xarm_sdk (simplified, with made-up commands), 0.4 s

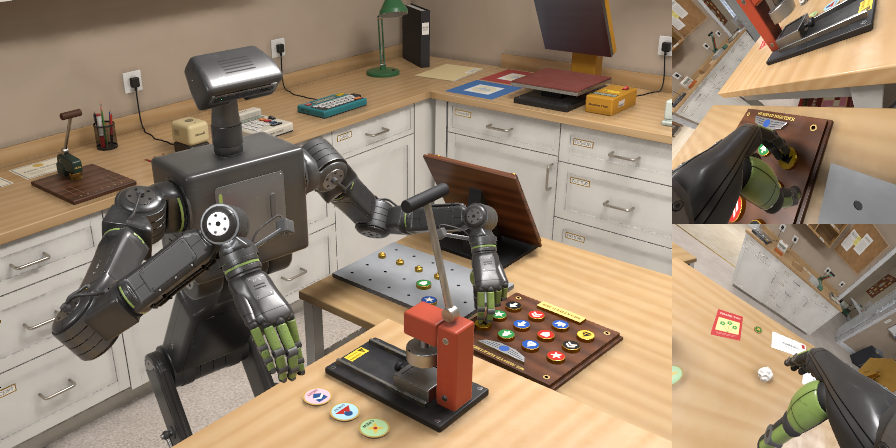R 505 -203 1114, 0 0 -100, 100 0 0, 96, tips 15 -12 123, 21 106 124, 4 106 125, -13 107 122, -28 104 102. L 302 480 849, -3 1 -100, -85 53 3, 47, tips 15 -16 125, 24 -78 126, 6 -77 125, -10 -40 65, -21 -39 59. Base. Camera 1467 -764 1822, -75 53 -40, 59 80 -4
right.set_servo_cartesian([504.7, -203.3, 1114.4, -179.9, 0.0, 90.0])
right.set_gripper_position(850)
right.move_thumb(15.0, -12.1, 123.1)
right.move_index(21.1, 105.7, 124.2)
right.move_middle(4.0, 106.3, 125.3)
right.move_ring(-12.5, 106.7, 121.6)
right.move_little(-28.1, 104.4, 102.2)
left.set_servo_cartesian([301.9, 480.5, 849.4, 178.3, -0.4, -122.1])
left.set_gripper_position(414)
left.move_thumb(15.0, -15.7, 124.6)
left.move_index(24.1, -77.5, 125.6)
left.move_middle(6.1, -77.5, 125.3)
left.move_ring(-9.6, -39.9, 65.4)
left.move_little(-21.0, -39.1, 59.4)
base.move(0.0, 0.0, 0.0)

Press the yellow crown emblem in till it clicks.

right.set_servo_cartesian([504.8, -204.1, 1114.2, -179.9, 0.0, 90.0])
right.move_thumb(14.9, -12.0, 123.1)
left.set_servo_cartesian([299.0, 481.8, 838.5, 178.2, -0.4, -122.0])
left.move_thumb(14.9, -15.5, 124.6)
left.move_index(24.0, -78.3, 125.6)
left.move_middle(6.1, -78.2, 125.3)
left.move_ring(-9.7, -40.5, 64.8)
left.move_little(-21.6, -39.2, 58.8)
